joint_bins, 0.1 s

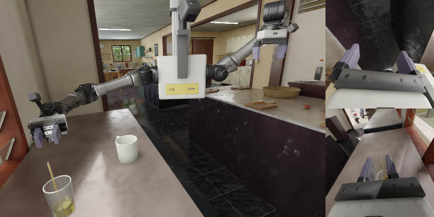R joints 65 60 -65 73 -31 22 -72, 709 -434 242, 85 51 -13, 51 -86 0, 30. L joints -1 127 25 116 133 -91 35, 353 357 444, 0 0 -100, 0 -100 0, 94. Torso joints 274. Base. Camera 1119 -77 445, -96 -5 -29, -4 100 -4

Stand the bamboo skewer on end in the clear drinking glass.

129 131 127 131 127 128 131 82 128 128 128 128 128 128 128 255 128 128 128 128
